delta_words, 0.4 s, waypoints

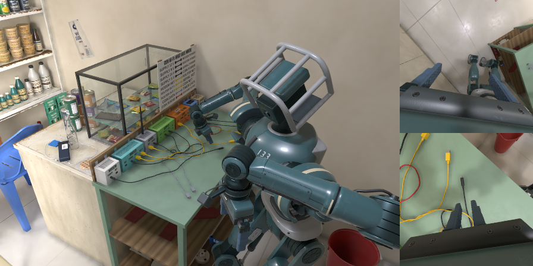R 67 933 1416, 37 91 19, 45 0 -89, 23. L 93 625 547, 0 100 0, -27 0 96, 110. Base. Camera 1800, 1 53 85, 100 -2 0

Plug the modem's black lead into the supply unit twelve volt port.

R right 41 down 15 away 28 cw 5 tipright 1 L down 1
